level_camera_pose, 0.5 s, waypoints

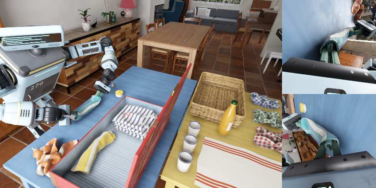R -366 707 832, 33 62 71, 13 72 -68, 20. L -281 705 1006, -35 61 -71, -61 -72 -32, 8. Base. Camera 740, 2 54 84, 100 -4 0
R408677458533562571513572432020 L430676501465561429439428468008 B500500500

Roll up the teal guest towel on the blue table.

R408675456533561572512573432014 L430676501465561429439427468005
